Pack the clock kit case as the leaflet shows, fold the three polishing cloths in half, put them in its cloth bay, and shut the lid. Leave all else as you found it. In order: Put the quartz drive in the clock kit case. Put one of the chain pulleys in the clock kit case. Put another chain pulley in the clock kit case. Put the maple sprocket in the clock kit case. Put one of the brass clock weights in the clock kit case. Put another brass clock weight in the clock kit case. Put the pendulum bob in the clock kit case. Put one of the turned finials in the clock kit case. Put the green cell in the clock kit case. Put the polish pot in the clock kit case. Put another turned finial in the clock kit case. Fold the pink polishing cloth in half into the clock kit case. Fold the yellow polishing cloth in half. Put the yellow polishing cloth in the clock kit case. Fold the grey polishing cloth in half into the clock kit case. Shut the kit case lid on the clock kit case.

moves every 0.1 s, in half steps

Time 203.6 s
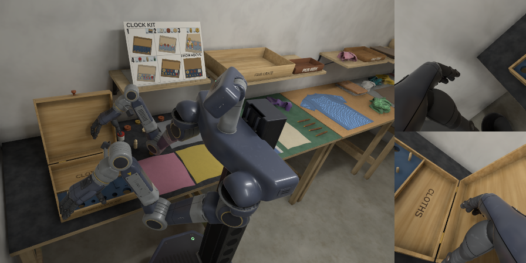C536 R423706507500600500408500460096t515488623i521606624m504606625r487607622l472604602e483721520 L435691394500600500592500540096t515512623i521394624m504394625r487393622l472396602e495707404

R502498498 L502498498
L502500498
R502500498e505498497 Le504500499
Re511496492 Le508498499
Re514494488 Le512496500
R504500501e516492486 Le514494498
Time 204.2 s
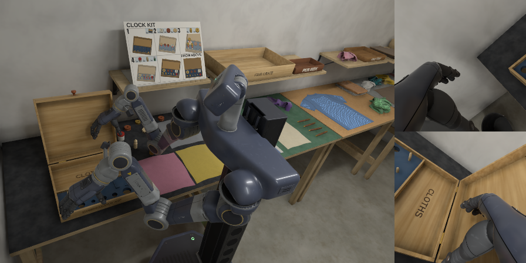C536 R423706507500600500408500460096t515488623i521606624m504606625r487607622l472604602e484721519 L435691394500600500592500540096t515512623i521394624m504394625r487393622l472396602e496706404

Re521490483 Le517492497
Re523486481 Le521490497
Re526482478 Le525488498
Re526480476 Le525488496
Re526480476 Le525486494
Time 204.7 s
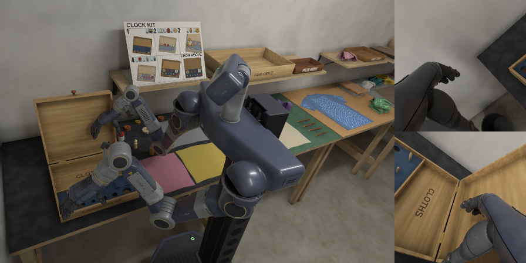C536 R423707507500600500408500460096t515488623i521606624m504606625r487607622l472604602e491716513 L435691394500600500592500540096t515512623i521394624m504394625r487393622l472396602e502703403

Re526478476 Le525486496
Re524476475 Le527484496
R502498498e524476473 Le527482494
Re522474475 Le525482494
Re519476479 Le523482495
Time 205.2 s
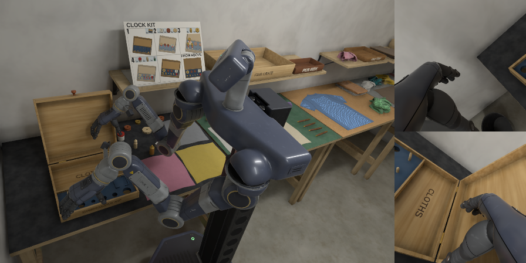C536 R423707507500600500408500460096t515488623i521606624m504606625r487607622l472604602e497710507 L435691394500600500592500540096t515512623i521394624m504394625r487393622l472396602e509699402

Re517478482 Le519484495
Re512482486 Le515486496
Re510486487 Le510490498
R502496498
hold
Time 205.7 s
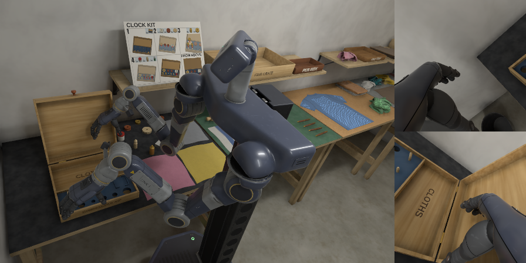C536 R423707507500600500408500460096t515488623i521606624m504606625r487607622l472604602e501705503 L435691394500600500592500540096t515512623i521394624m504394625r487393622l472396602e513695401

hold
hold
R507498495 L514496486500498500500
R512498490 L527498472500496500500
R517500482 L542502454500494502500
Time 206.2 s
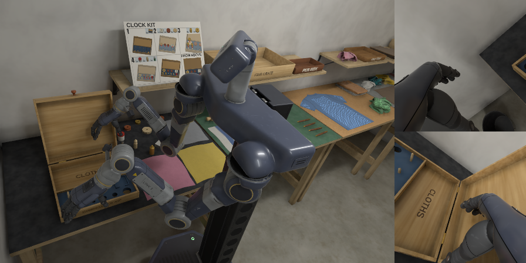C536 R424707506500600500408500460096t515488623i521606624m504606625r487607622l472604602e501706502 L438691390500600500591500541096t515512623i521394624m504394625r487393622l472396602e514696400

R518500478 L551504443500492500500
R520502475 L556502436500490500500
R520502475 L557502432500490500500
R522502473 L559504432500490500500
R522502475 L561504433500490500500
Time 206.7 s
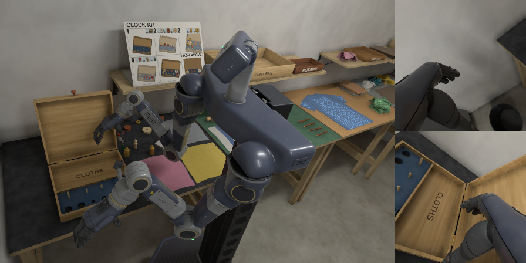C536 R429708499500600500408500461096t515488623i521606624m504606625r487607622l472604602e505708496 L453692372499600500587501550096t515512623i521394624m504394625r487393622l472396602e522702394

R520502475 L561504435500490500500
R520502473 L563504435500490500500
R520502473 L564504437500490498500
R522502475 L566504439500490498500e532506489
R522502475 L568506442500490500500e536506491
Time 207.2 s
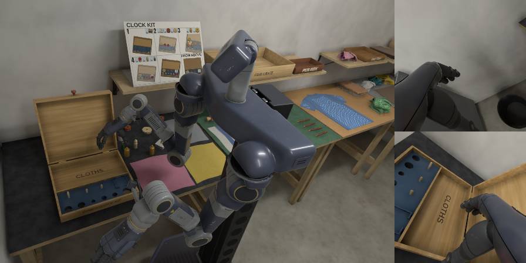C536 R435708492500600500408500460096t515488623i521606624m504606625r487607622l472604602e510709489 L470694355500600500582500558096t515512623i521394624m504394625r487393622l472396602e530705390

R520502475 L569506444500490500500
R520504475 L571506446500490500500
R520504475 L571506448500490500500
R520504475 L574506451500490500500
R520502475 L576506453500490500500
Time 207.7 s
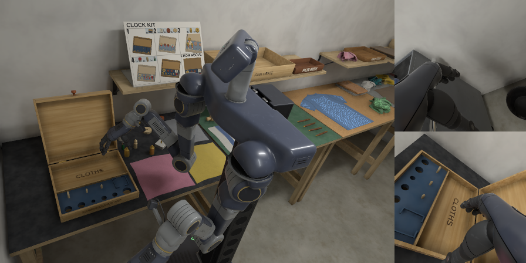C536 R440710485500600500408500460096t515488623i521606624m504606625r487607622l472604602e516709481 L490696341499600500576500565096t515512623i521394624m504394625r487393622l472396602e539707388

R522502475 L578506455500490500500
R522502477 L577508457498488500500
R520502477 L575508457498488498500
R520504477 L573506457500490498500
R518502478 L567506462500492500500
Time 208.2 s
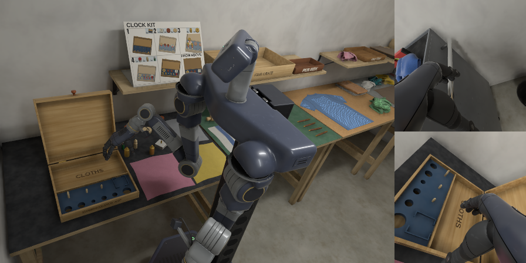C536 R445711478500600500408500460096t515488623i521606624m504606625r487607622l472604602e523707473 L510698329499600500569500572096t515512623i521394624m504394625r487393622l472396602e545708387

R515502482 L556506468500492500500
R512502488 L542504478500494500500
R507500491 L528502486500496500500
R505500497 L515500492
hold
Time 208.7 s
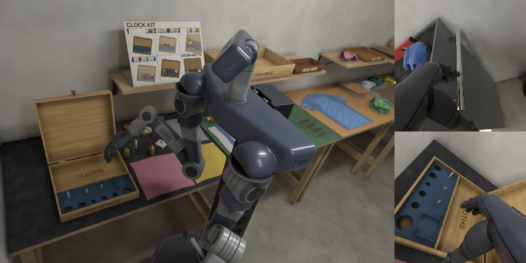C536 R447711476500600500408500460096t515488623i521606624m504606625r487607622l472604602e527706470 L518699324499600500567500575096t515512623i521394624m504394625r487393622l472396602e545708386

hold
L502500502
hold
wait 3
L502498502
L504498503
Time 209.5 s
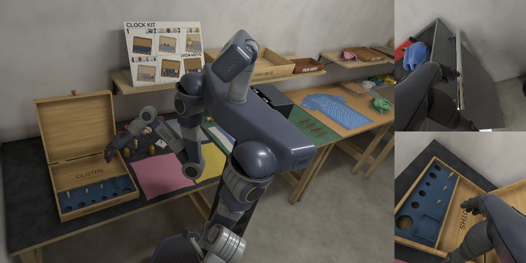C536 R447711476500600500408500460096t515488623i521606624m504606625r487607622l472604602e527706470 L518699324500600500567500575096t515512623i521394624m504394625r487393622l472396602e545708386

hold
hold
L502498500
hold
B500500497
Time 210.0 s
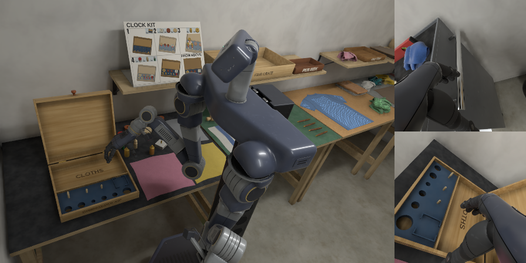C536 R447711476500600500408500460096t515488623i521606624m504606625r487607622l472604602e527706470 L518699324500600500567500575096t515512623i521394624m504394625r487393622l472396602e545708386

B501501490
B502502478
B502503467
B503504456
B504505447
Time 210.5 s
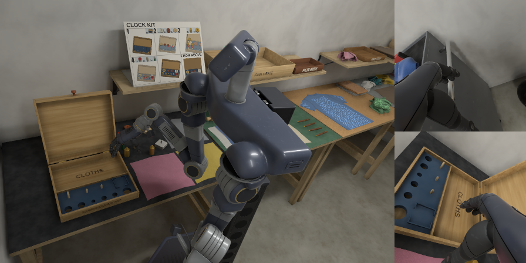C536 R451711486500600500404500471096t515488623i521606624m504606625r487607622l472604602e529706471 L504698327499600500575500566096t515512623i521394624m504394625r487393622l472396602e539708385

B504505438
B505505432
B506506427
B506507424
B505507422
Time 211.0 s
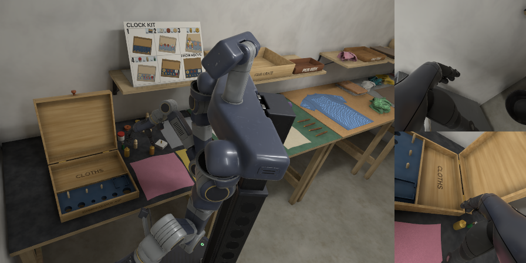C536 R465711507500600500400500498096t515488623i521606624m504606625r487607622l472604602e536706471 L473699340500600500590500544096t515512623i521394624m504394625r487393622l472396602e523708387

B505506422
B506506424
B506506429
B505506434
B504505441
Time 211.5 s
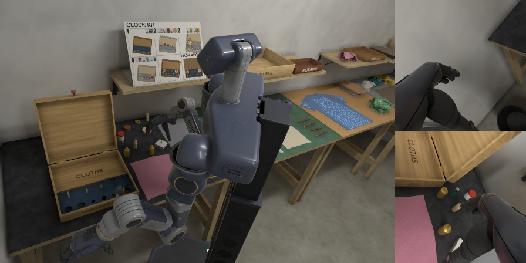C536 R484711524500600500403500525096t515488623i521606624m504606625r487607622l472604602e543706470 L447699361500600500598500518096t515512623i521394624m504394625r487393622l472396602e507708392

B503504449
B503503459
B502502470
B501502481
hold
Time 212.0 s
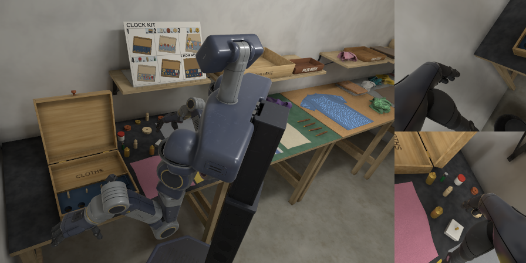C536 R494711530500600500407500537096t515488623i521606624m504606625r487607622l472604602e546706469 L437698372500600500600500506096t515512623i521394624m504394625r487393622l472396602e500708397

hold
hold
hold
hold
hold
Rr500499500
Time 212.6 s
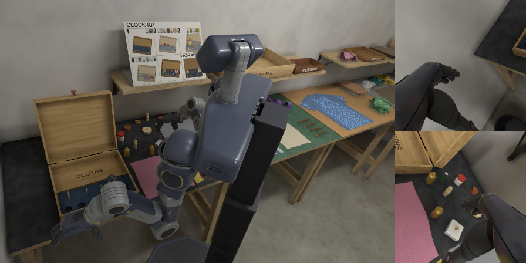C536 R494711530500600500407500536096t515488623i521606624m504606625r487607622l472604602e546706469 L437699372500600500600500506096t515512623i521394624m504394625r487393622l472396602e500708397

Ri501500500m501500500r500480501l501492504
Ri502500500m502500500r501448487l503463506
Rr502437457l507439486
Ri502500500r502456447l507445457
Rr502484459l505472452
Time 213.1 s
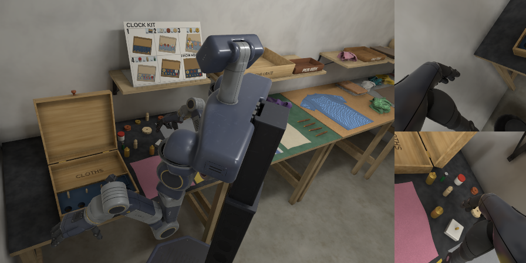C536 R494711529500600500407500536096t515488623i523605624m506606625r489541584l478543590e546706469 L437699372500600500600500506096t515512623i521394624m504394625r487393622l472396602e500708397

Rr501498486l501496471
Rr500500498l500501491
R502500500t500504501i500493501m500496500r500501497l500500497
R499504508t500512501i500485501m500488500
R493510517500502500500t500511501i500486501m500488500l500500499
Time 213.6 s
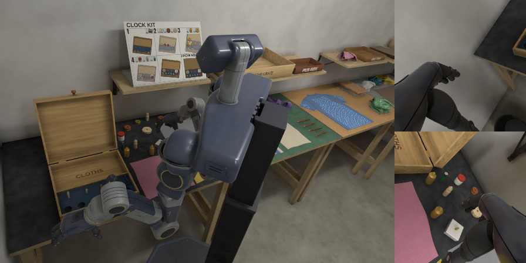C536 R493712530500600500407500536092t515492624i524598626m506602625r490540567l479539560e546706470 L437699372500600500600500506096t515512623i521394624m504394625r487393622l472396602e500708397

R488518528500504500500t500513500i500491500m500488500r500500499
R484524536500504500500t500505500m500495500
R483528542500506502500t500505500m500495500
R481528542500506502500t500505500i500498500m500498500
R482530540500506500500t500511500i500495500m500495500r500500498l500501498
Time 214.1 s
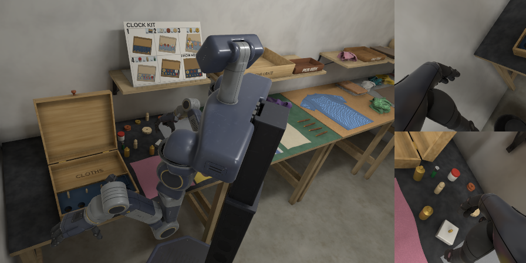C536 R489718540500600499409500541069t515505624i524589626m506590625r490540566l479539560e547708477 L437698372500600500600500506096t515512623i521394624m504394625r487393622l472396602e500708397

R482534538502506500500t500503500i500499500m500498500r500499500l500501500
R487542530t500498500i500501500m501499500r500500501l500500501
R493548519r500500501l500500501
R497544508t500496500
R500538502m500501500
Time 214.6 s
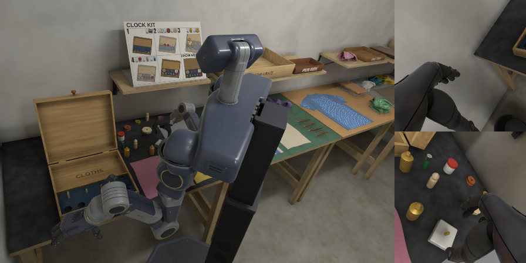C536 R485730547500600500410500543067t515506624i524588626m507588625r490540566l478539559e547708478 L437698372500600500600500506096t515512623i521394624m504394625r487393622l472396602e500708397

R502528500
R502520498
R502510498
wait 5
R502498498
hold
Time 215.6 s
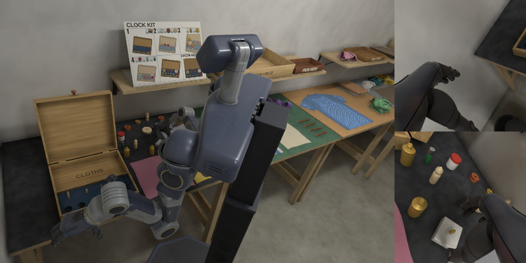C536 R485734547500600500410500543068t515505624i524588626m507588625r490540566l478540559e547708476 L437698372500600500600500506096t515512623i521394624m504394625r487393622l472396602e500708397

hold
hold
R502508500
R502518500
R502526500
R500530500
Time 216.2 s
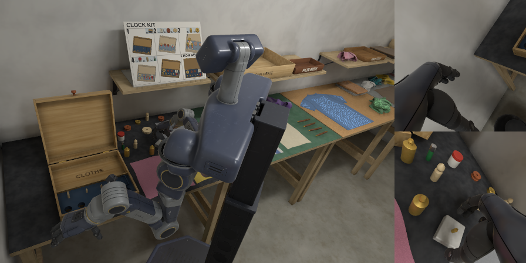C536 R485738547500600500410500543068t515505624i524588626m507588625r490540566l478540559e547707474 L437698372500600500600500506096t515512623i521394624m504394625r487393622l472396602e500708397

R500526498
R502518498
hold
hold
hold
Rt500505500i500496500m500495500
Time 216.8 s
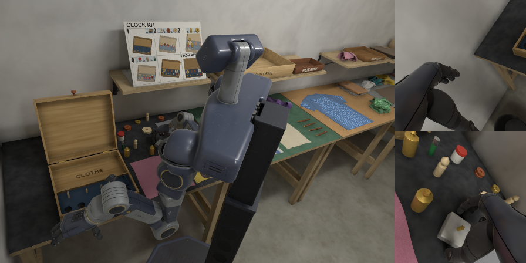C536 R485742547500600500410500543068t515505624i524588626m507588625r490540566l478540559e546707473 L437698372500600500600500506096t515512623i521394624m504394625r487393622l472396602e500708397

hold
Rt500505500i500496500m500495500
Rt500505500i500496500m500495500
Rt500504500i500496500m500495500
Rt500504500i500495500m500495500
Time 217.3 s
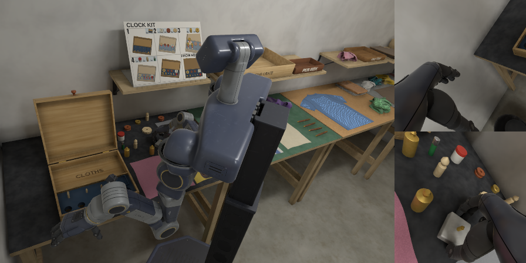C536 R485742547500600500410500543054t515512624i524582626m506581625r490540566l478540559e546707473 L437698372500600500600500506096t515512623i521394624m504394625r487393622l472396602e500708397

Rt500504500i500495500m500495500
Rt500499500i500495500m500498500
Rt499500500i500499500m500499500
Rt500506499i500498499m500498499r500500499
Rt501514498i499496499m500495498r500500497l500500497
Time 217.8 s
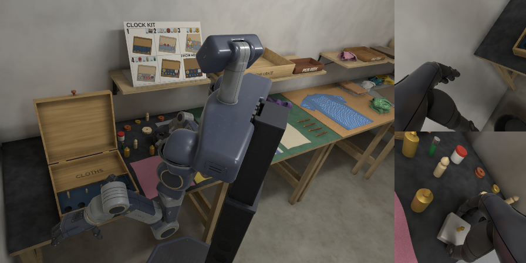C536 R485742547500600500410500543050t515513624i524578625m506578625r490540566l478540559e546707473 L437698372500600500600500506096t515512623i521394624m504394625r487393622l472396602e500708397

Rt501516498i499494499m500493498l501500497
Rr500500497
Rt501515498i500492499m500491498r500500497l501501498
Rl501500498
Rr500500497l500500498
Rr500500497l500500498
R500490500
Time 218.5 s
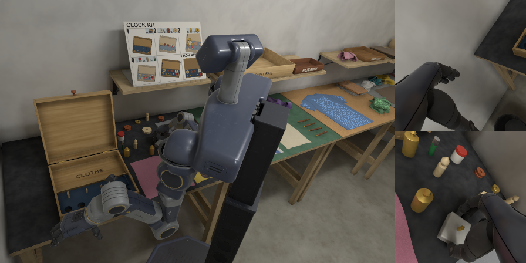C536 R485742547500600500410500543048t515514624i524578625m507578625r490540559l479540554e546707473 L437698372500600500600500506096t515512623i521394624m504394625r487393622l472396602e500708397

R500474500r500501497l500501498
R502454498
R503434496
R500424490r499501499l500501498
R495426479498496500500
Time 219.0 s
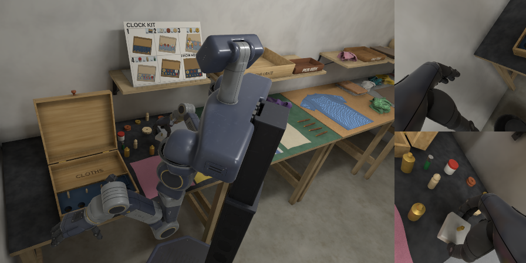C536 R485727545500600500410500543048t515514624i524578625m507578625r490541557l478541551e547708478 L437698372500600500600500506096t515512623i521394624m504394625r487393622l472396602e500708397

R485440463498488500500
R478462446500478500500r500502499
R472482433500472500500
R469492424500470500500
R466494420500470500500
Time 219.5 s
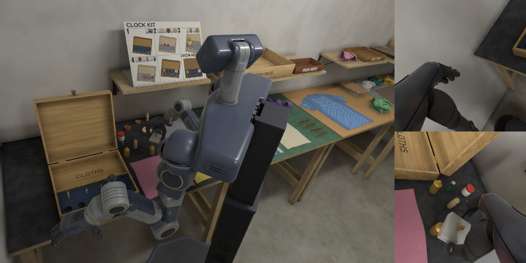C536 R477719529500600501402500521048t515514624i524578625m507578625r490543556l478542551e548708479 L437698372500600500600500506096t515512623i521394624m504394625r487393622l472396602e500708397

R466496420498468500500
R468496422498468502500
R468496422500470502500
R466494420500470500500
R466494422500470500500
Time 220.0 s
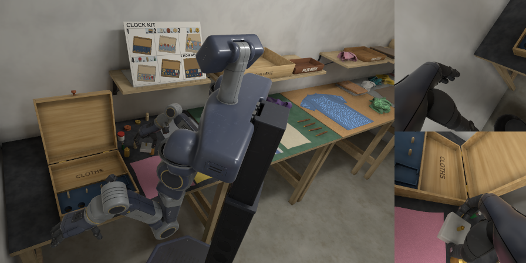C536 R468718507500600501400501492048t515514624i524578625m507578625r490543556l478542551e550708481 L437698372500600500600500506096t515512623i521394624m504394625r487393622l472396602e500708397

R466496422498470500500
R466498422498470502500
R466502422500472502500
R463506423500476500500e480498562
R461506423500478500500e470494574
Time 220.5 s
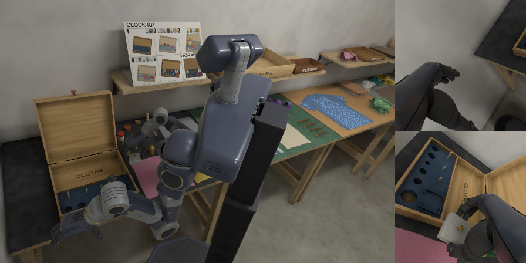C536 R457719486501600501406501467048t515514624i524578625m507578625r490543556l478542551e546708494 L437698372500600500600500506096t515512623i521394624m504394625r487393622l472396602e500708397

R463508427498478502500e459490571
R461512425498478502500
R463518427498478502500
R471528441498482502500
R483542467500490502500
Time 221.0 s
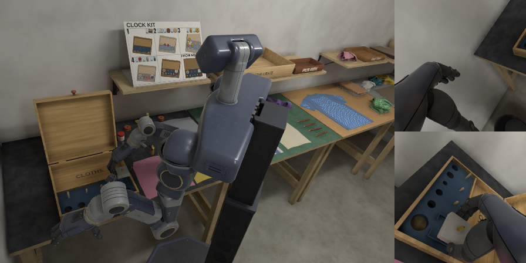C536 R448725468501600500414501450048t515514624i524578625m507578625r490543556l478542551e534705509 L437699372500600500600500506096t515512623i521394624m504394625r487393622l472396602e500708397

R492544487
R499536496
R502522500
R502510500
R502502500t502515498m499492499
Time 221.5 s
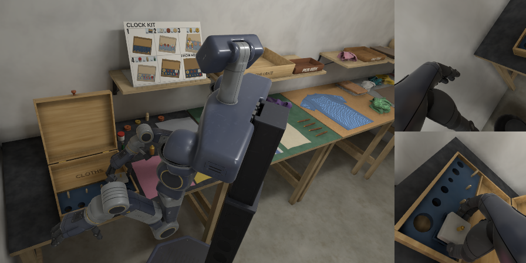C536 R447732467500600500414500449048t515514624i524578625m507578625r490543556l478542551e537706506 L437699372500600500600500506096t515512623i521394624m504394625r487393622l472396602e500708397

hold
hold
R502500500
R500502500
R498504500500498500500
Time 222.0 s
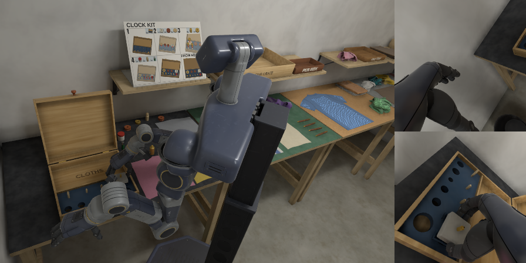C536 R447732467500600500414500449048t516514624i524578625m506577625r490543556l478542551e537706505 L437699372500600500600500506096t515512623i521394624m504394625r487393622l472396602e500708397

R498506500
R500508500
R502508498
R504508501
R504508501
